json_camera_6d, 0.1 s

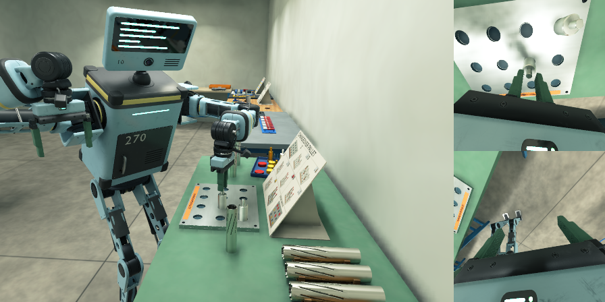R -431 -10 779, 0 95 30, -69 21 -70, 110. L -16 130 1072, -2 95 30, -38 27 -89, 24. Base. Camera 542, 2 -96 -29
{"right": {"position": [-0.431, -0.010, 0.779], "rotation": [0.727, 0.207, -0.654, -0.686, 0.213, -0.695], "gripper": 0.110}, "left": {"position": [-0.016, 0.130, 1.072], "rotation": [0.925, 0.136, -0.354, -0.378, 0.271, -0.885], "gripper": 0.024}, "base": [0.000, 0.000, 0.000]}

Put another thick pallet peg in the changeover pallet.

{"right": {"position": [-0.432, -0.010, 0.779], "rotation": [0.727, 0.207, -0.654, -0.686, 0.213, -0.695], "gripper": 0.110}, "left": {"position": [-0.001, 0.100, 1.089], "rotation": [0.925, 0.137, -0.354, -0.379, 0.274, -0.884], "gripper": 0.032}, "base": [0.000, 0.000, 0.000]}
